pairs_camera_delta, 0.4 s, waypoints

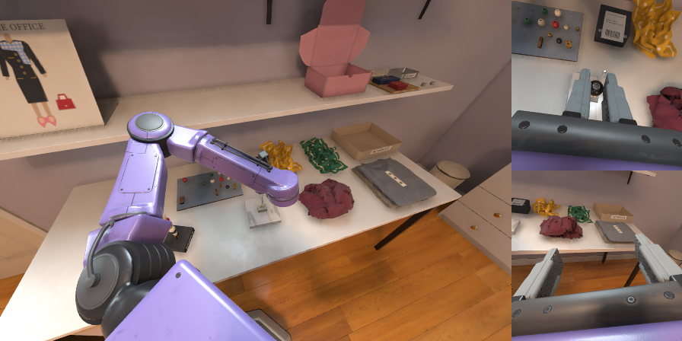R 530 355 189, 3 -62 79, 92 -28 -26, 94. L 27 35 628, -19 -4 98, 97 -18 18, 20. Head 34 45. Camera 1544, 0 -71 -71

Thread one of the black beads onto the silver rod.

R: position x=-1 y=-1 z=+0 rotation rx=+0.0 ry=-0.1 rz=-0.2 | L: position x=+10 y=-6 z=+2 rotation rx=+0.0 ry=+0.4 rz=+0.0 grip=-19 | head pan=-0.7 tilt=+0.1
